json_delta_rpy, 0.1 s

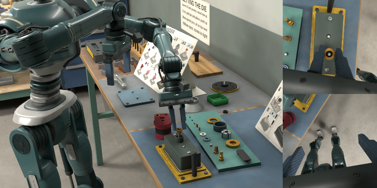R 392 -140 328, 0 0 -100, 0 -100 0, 110. L 560 -60 128, 23 -36 -91, -85 -53 -1, 21. Base. Camera 1027 -1347 832, -39 84 -39, 92 40 -6

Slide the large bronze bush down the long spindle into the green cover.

{"left": {"position": {"x": 0.0, "y": 0.0, "z": -6.4}, "grip": 0.00}}
